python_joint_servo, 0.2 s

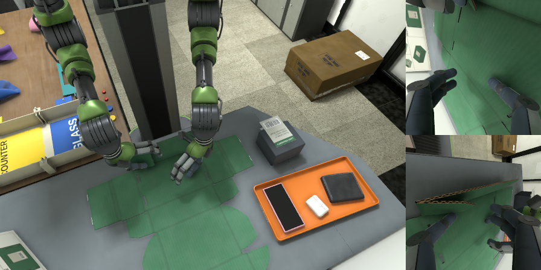R joints -6 -4 90 2 -86 -87, 419 -89 61, -4 66 -75, -4 75 66, 60, tips 0 -40 145, 12 38 146, -12 38 146. L joints -19 4 76 3 -76 -43, 508 -2 41, 35 -61 -71, -33 62 -71, 56, tips 0 35 145, 12 -38 147, -12 -38 147. Torso joints 823. Base. Camera 861 -60 821, -52 18 -84, 34 94 0
right.servo_j([-0.106, -0.078, 1.572, 0.028, -1.494, -1.527])
right.gripper.move(0.060)
right.move_thumb(0.000, -0.040, 0.145)
right.move_index(0.012, 0.038, 0.146)
right.move_middle(-0.012, 0.038, 0.146)
left.servo_j([-0.336, 0.070, 1.329, 0.048, -1.324, -0.743])
left.gripper.move(0.056)
left.move_thumb(0.000, 0.035, 0.145)
left.move_index(0.012, -0.038, 0.147)
left.move_middle(-0.012, -0.038, 0.147)
torso.move(0.823)
base.move(0.000, 0.000, 0.000)

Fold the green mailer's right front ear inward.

right.servo_j([-0.118, -0.093, 1.574, 0.033, -1.480, -1.516])
right.move_thumb(0.000, -0.038, 0.145)
left.servo_j([-0.336, 0.069, 1.289, 0.059, -1.296, -0.747])
left.gripper.move(0.092)
left.move_thumb(0.000, 0.072, 0.142)
torso.move(0.822)
